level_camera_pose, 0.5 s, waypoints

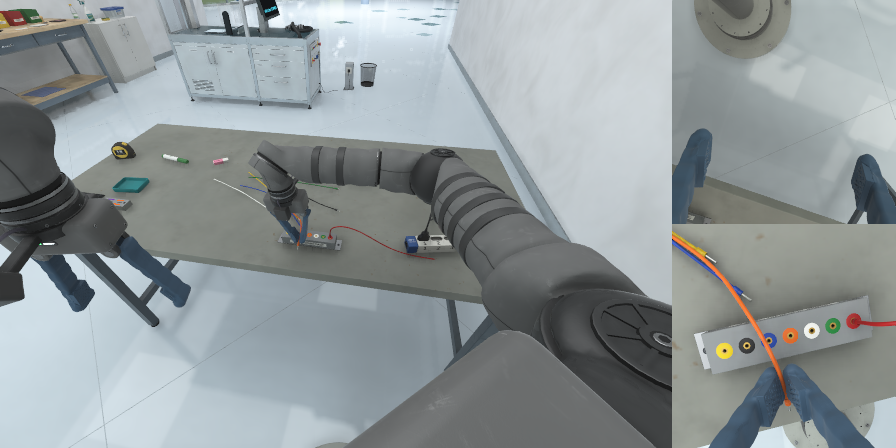R -102 552 520, 13 99 7, 97 -11 -21, 1. L -292 343 206, 0 100 0, -100 0 -5, 124. Camera 611, 0 69 72, 100 0 0
R474638380513599507597489479001 L427586302500600500400500495124

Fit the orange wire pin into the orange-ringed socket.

R476633382528587541593486465000
